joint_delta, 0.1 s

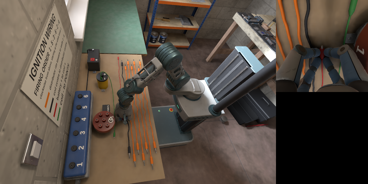R joints 5 -25 29 114 0 37 66, 565 110 837, 1 1 -100, 69 -72 0, 16, tips 0 -19 157, 19 0 157, 0 16 157, -17 0 157. Torso joints 580. Base. Camera 638 478 1715, -20 -53 -83, -98 15 14

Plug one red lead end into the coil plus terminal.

R500500507500500494500498t500499500i501500500m500496501r503500500 B500500500
